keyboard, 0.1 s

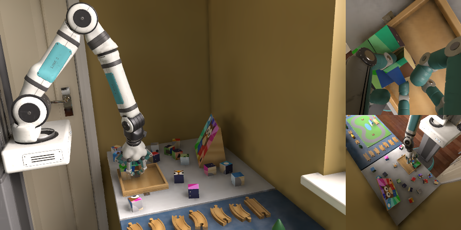R -197 580 1270, -10 93 35, 25 36 -90, 37, tips 0 -31 147, 26 -8 108, 13 20 147, -13 20 147, -25 -8 108. Base. Camera 631, -2 27 96, 100 6 0

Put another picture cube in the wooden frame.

> x15
